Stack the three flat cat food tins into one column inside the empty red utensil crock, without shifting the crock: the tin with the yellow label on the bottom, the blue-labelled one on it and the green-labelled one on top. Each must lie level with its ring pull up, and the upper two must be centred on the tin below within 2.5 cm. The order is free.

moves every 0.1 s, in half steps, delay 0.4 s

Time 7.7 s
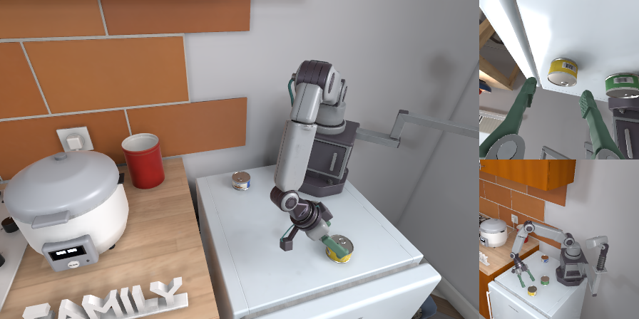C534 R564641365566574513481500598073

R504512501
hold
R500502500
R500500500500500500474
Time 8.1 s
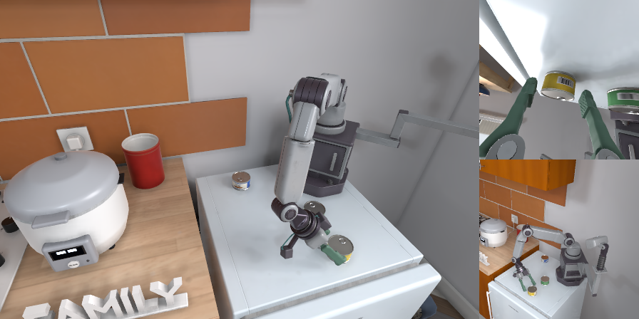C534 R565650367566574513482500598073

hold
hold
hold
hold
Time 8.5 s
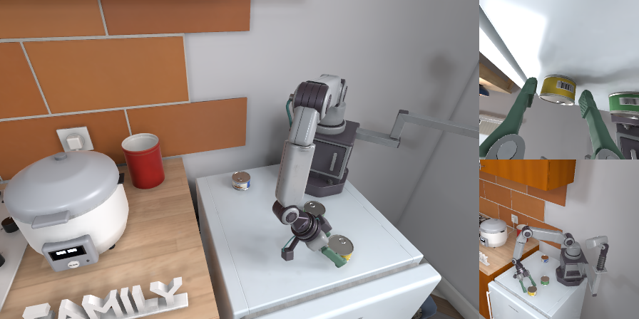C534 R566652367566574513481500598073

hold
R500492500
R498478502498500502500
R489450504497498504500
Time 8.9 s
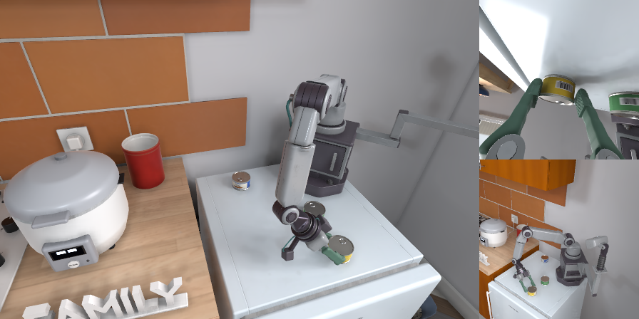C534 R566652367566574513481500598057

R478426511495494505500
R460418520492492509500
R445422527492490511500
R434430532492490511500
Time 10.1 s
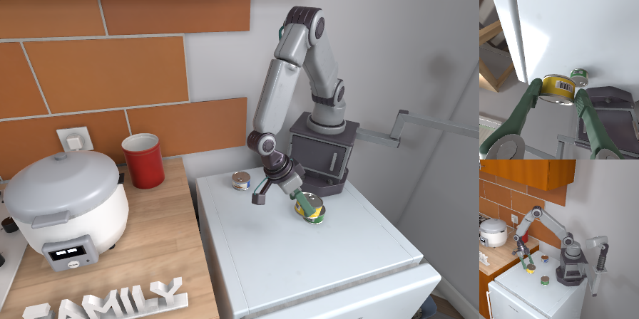C534 R541620378551585510467509594057

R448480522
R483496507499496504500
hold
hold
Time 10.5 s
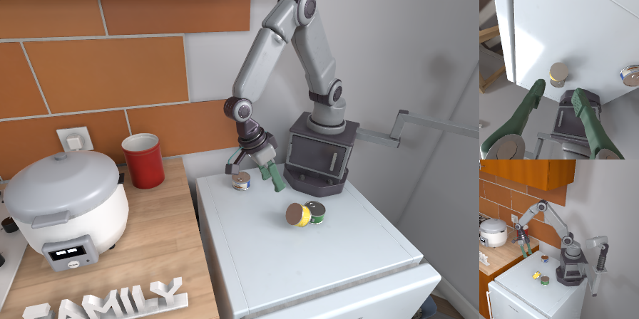C534 R522609387541591507457512590047

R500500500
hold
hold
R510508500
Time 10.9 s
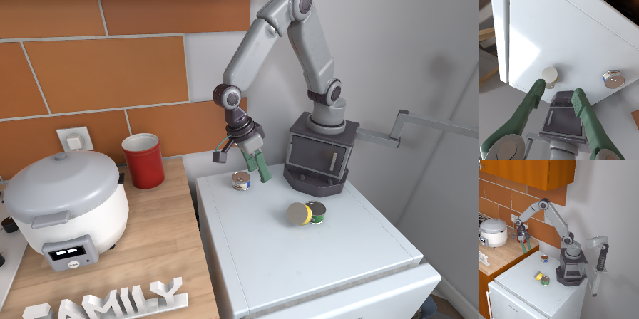C534 R515607390536593507453512587047

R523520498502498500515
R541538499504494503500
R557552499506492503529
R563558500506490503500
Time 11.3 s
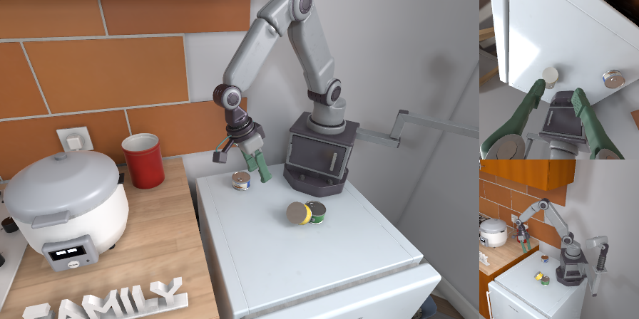C534 R515607390536593507453512587047

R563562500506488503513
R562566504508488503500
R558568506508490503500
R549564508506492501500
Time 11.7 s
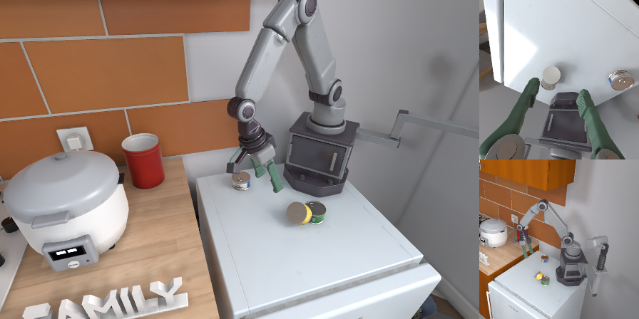C534 R524614389535593511449508586073

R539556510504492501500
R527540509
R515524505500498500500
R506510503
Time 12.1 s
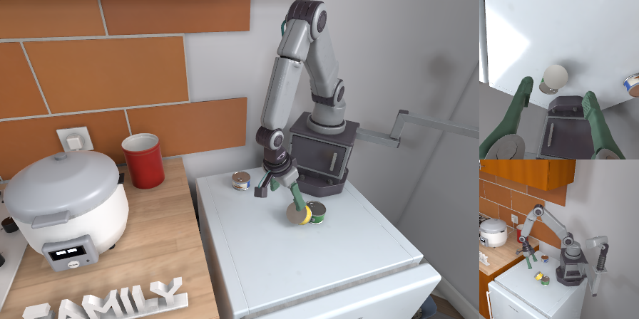C534 R538629390531593519442502581086

hold
R500500500
hold
hold
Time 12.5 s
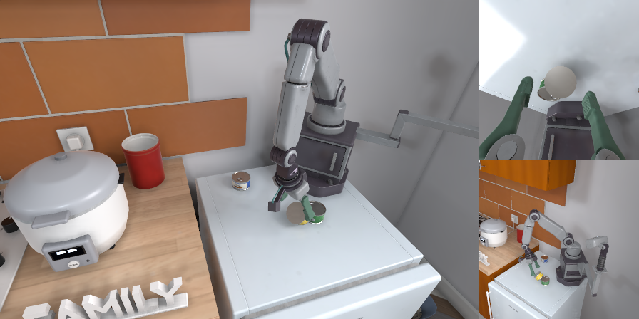C534 R544638392530593523439500579086

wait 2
R504510503
R507522505
R511534510
R513542510
R514544510
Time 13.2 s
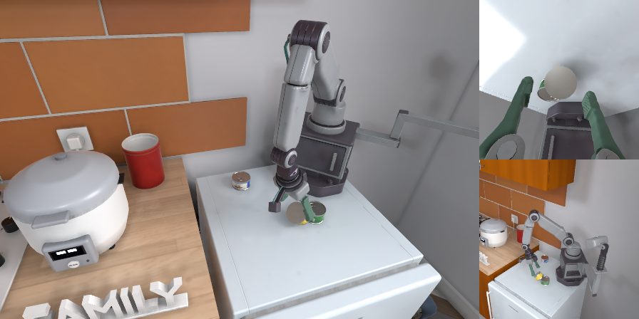C534 R544638392530593523439501579086

R514542510
R511534508
R507526505
R504514503
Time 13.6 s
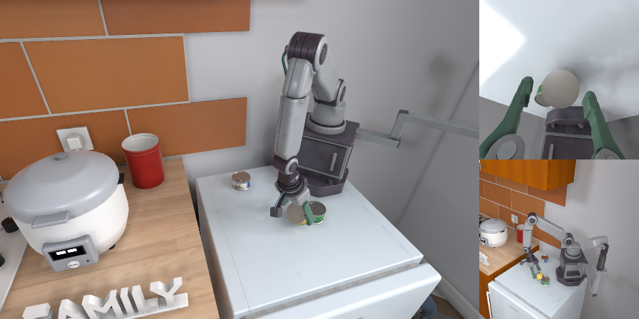C534 R546645394530593523439500579086

hold
hold
R500500500500500500469
R500500500
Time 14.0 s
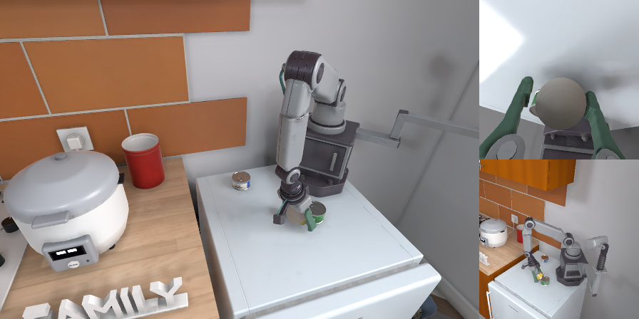C534 R549653396530593523439500579086

hold
hold
hold
hold
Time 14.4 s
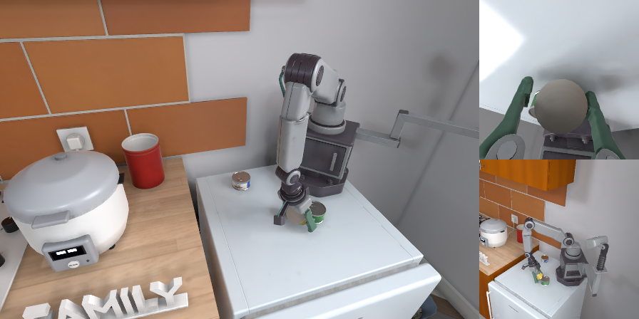C534 R549653396530593523439500579085

hold
hold
R493488491500502500500
R485476481502506498500
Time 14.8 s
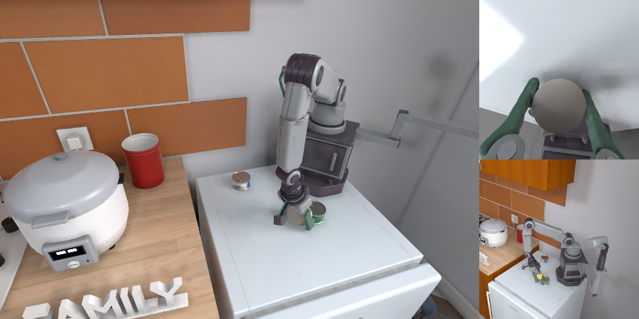C534 R549653396530593523439500579067

R480474472506514491500
R479480466510524486500
R481484466511528484500
R485488471509530483500
R488492474507530483500
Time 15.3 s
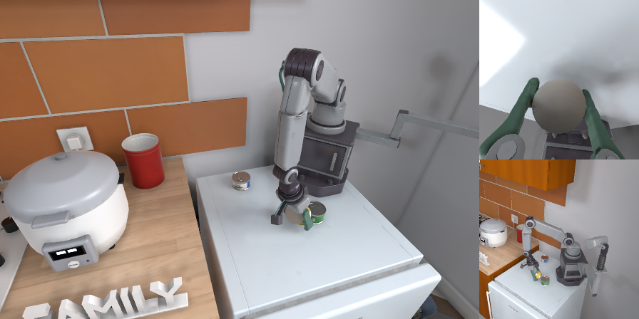C534 R547650393532592523441500581067

R488496474507530481500
R488496476505528481500
R488496476503528480500
R490496476503530480500
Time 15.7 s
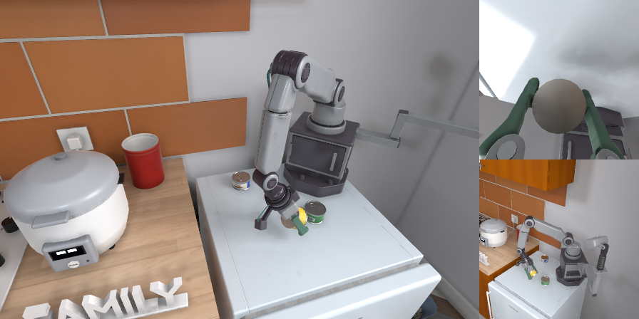C534 R543647386548585521460500592067

R490498476503530480500
R488498476501530480500
R488498474499530480500
R488498474499530482500
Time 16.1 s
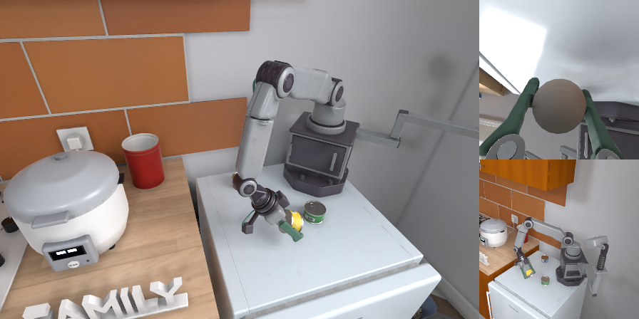C534 R540647381564576512481500598067

R488500474499528482500
R486500473497528481500
R486500471495530479500
R485502469495530481500
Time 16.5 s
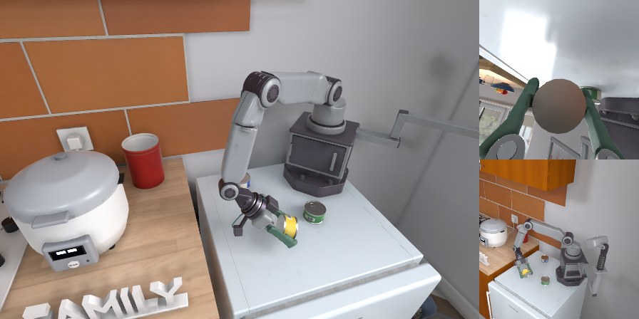C534 R538646375575566497504500600067

R483504467493530481500
R480510464493530483500
R478516462492526485500
R483522469496516489500
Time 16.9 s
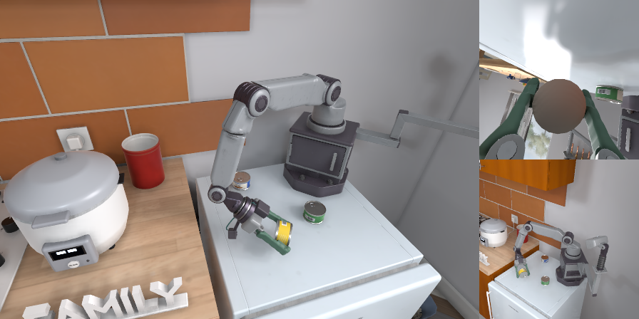C534 R535646369581554478526500596067

R489524482
R495516491500502500500
R500506498500502502519
R500500500
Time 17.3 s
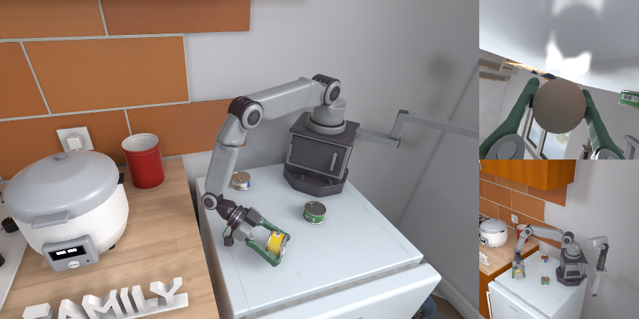C534 R531649361581542459545500589067

hold
hold
hold
hold
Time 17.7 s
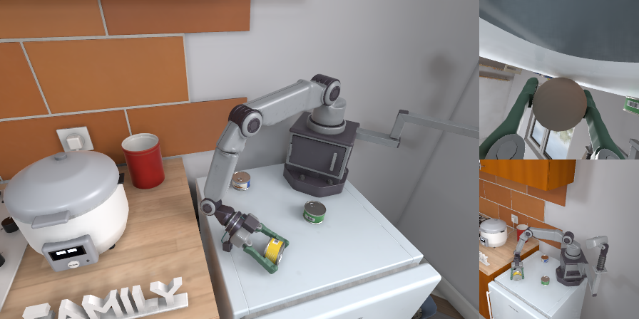C534 R530652360581541457547500588077

R500500500503498507500
R500498502508496513500
R500498502513498522500
R498498500517500529500
R498500500519498532500
R498500502521498532500
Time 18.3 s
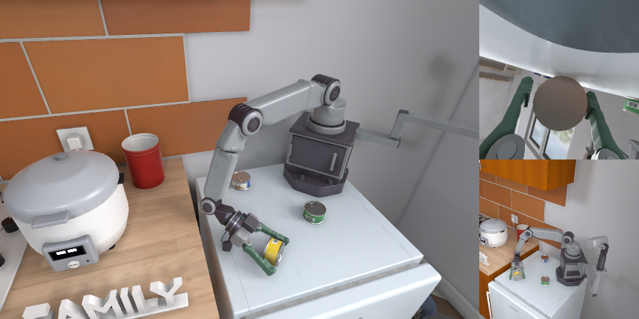C534 R530652360580543458546500589086

R498502502521500532500
R498502502521500532500
R498502502521498532500
R498502502523498530500
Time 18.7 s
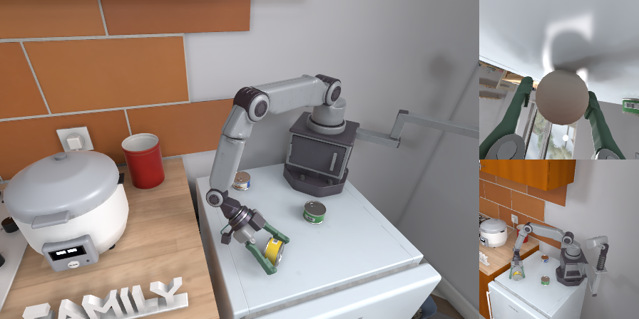C534 R529652360570563466545499589086

R498502502523498530500
R498502502523498530500
R499502504523496530500
R497502504521496532500
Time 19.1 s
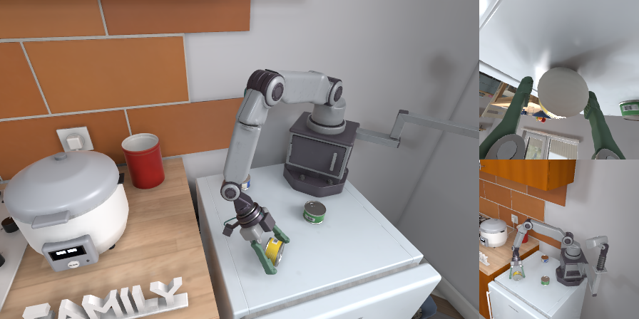C534 R529652361552582478545495589086

R498500502521496534500
R498500502521496534500
R495500503519496534500
R495500503515498533500
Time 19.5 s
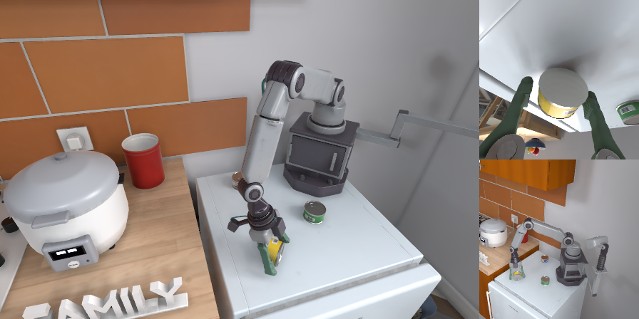C534 R528652361532594495545490589086

R496500501513498535500
R496502499511498534500
R496502499507498534500
R496502499504498535500
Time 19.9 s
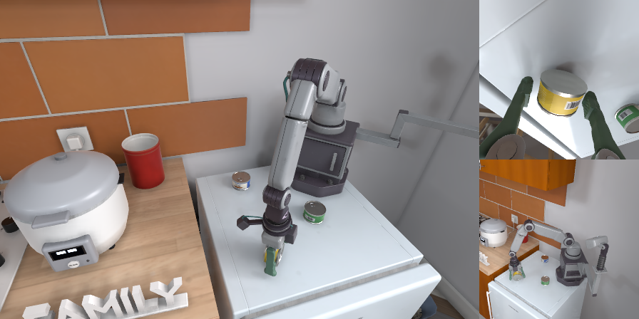C534 R528652361508599509544488589086

R496502499504498537500
R496502499506500537500
R496502497507500532500
R496502497505500521500
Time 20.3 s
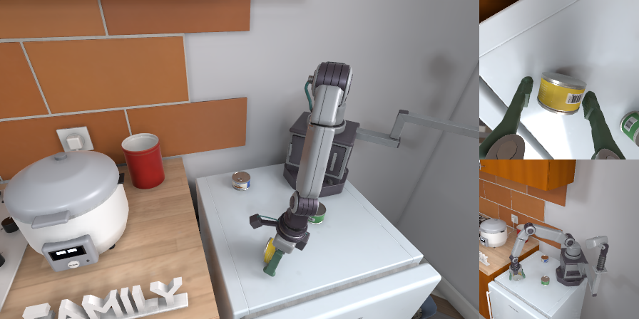C534 R527653361484597517545492589086

R498502500502500511500
hold
hold
R500500500500500500469
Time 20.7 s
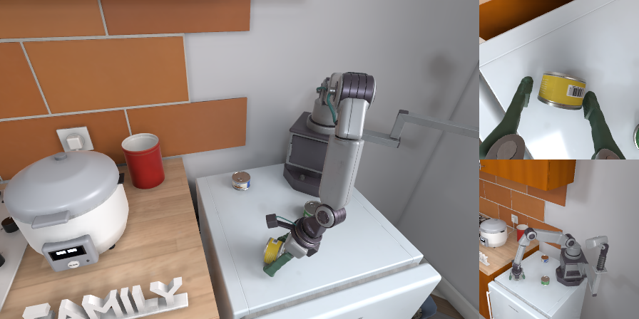C534 R527653361459589521545499589086

hold
hold
hold
hold
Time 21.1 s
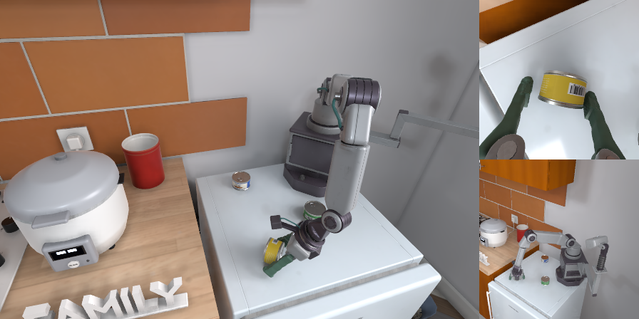C534 R526653361455587522545501589086

hold
hold
hold
R502494500499500494500
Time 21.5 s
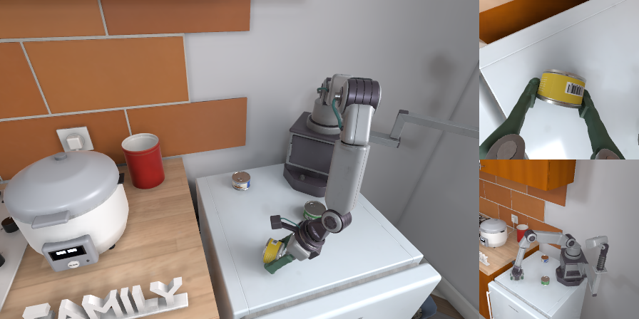C534 R526653361455587522545501589064

R502486500495500483500
R504482503494502475500
R504482503495502469500
R504486501496500465500
R504490499496500465500
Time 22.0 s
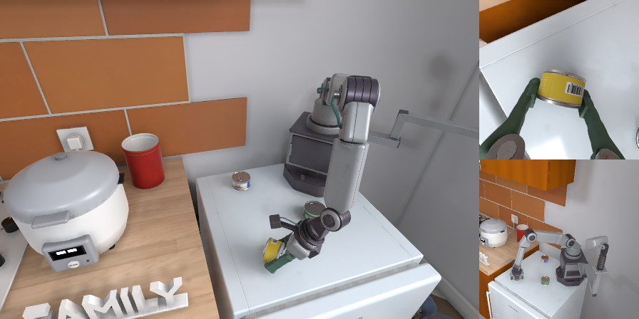C534 R527653361458588521545500589064

R504496499493502466500
R504498499493502466500
R504500499491502466500
R506500499487504467500
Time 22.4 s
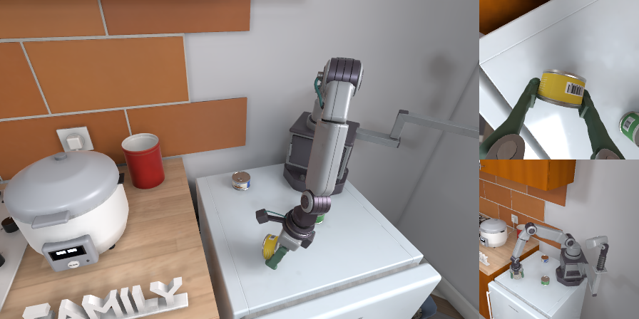C534 R527649361480597517545493589064

R507500497483504467500
R505500497481502468500
R503500496481502468500
R502498498481504470500
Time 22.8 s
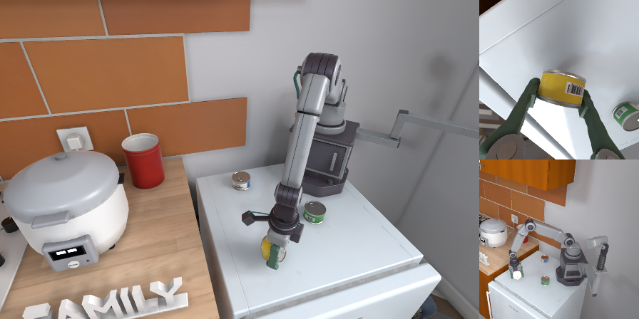C534 R528649361505599511545488589064

R503498496479504470500
R502500498479502470500
R500498498478502472500
R500498498478502472500
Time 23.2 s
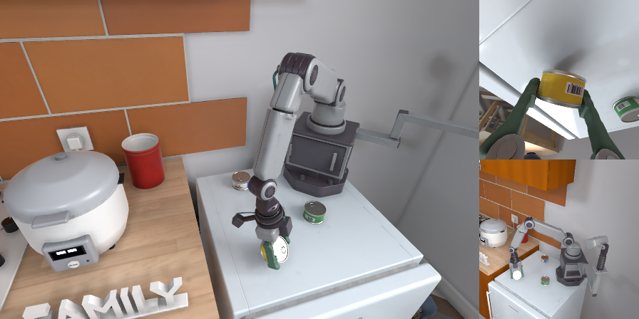C534 R529649361528596497545489589064

R498498498478500472500
R500498500478500472500
R500502500478502472500
R498506500481502470500
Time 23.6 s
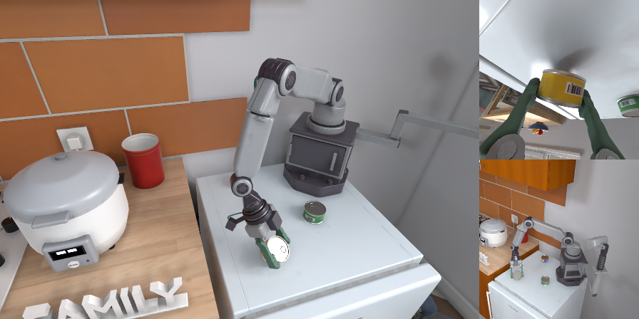C534 R529649360548586482545494589064

R498512500483500469500
R500518500483500471500
R500516502485500477500
R500512502492500485500
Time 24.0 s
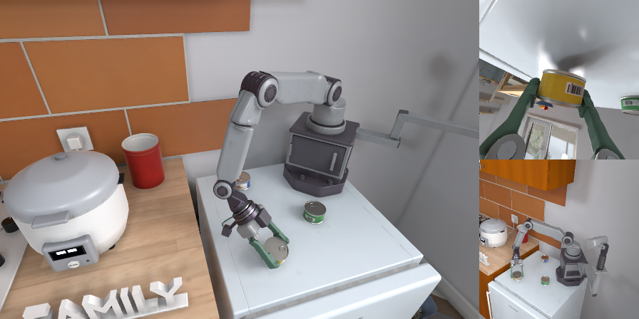C534 R529649360564570468545499589064

R500508500497500493500
R500508500500500500522
hold
hold
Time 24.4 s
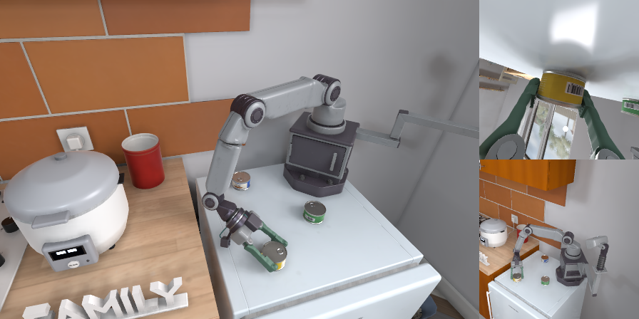C534 R529652360577551461545500589064

hold
hold
hold
R500490500
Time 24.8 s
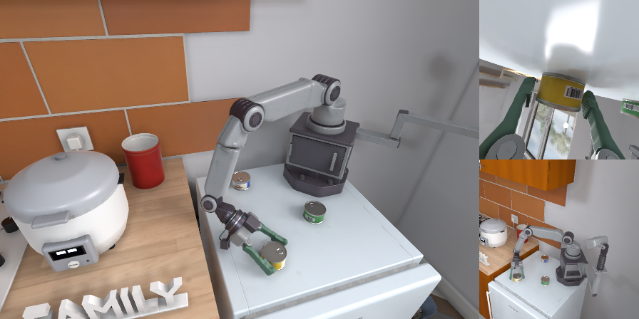C534 R529653360577550461545500589086

R500476500
R500456500
R500442502504502503500
R491442507508510511500
R482450511513516518497
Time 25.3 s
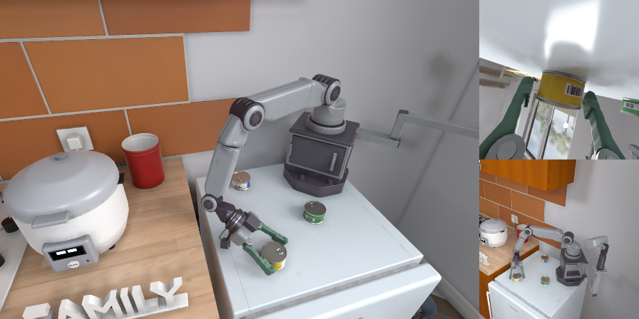C534 R529651360577550461545500589086

R474464520515520521500
R467478525515520521500
R467496525513520518500
R472512520510516516500
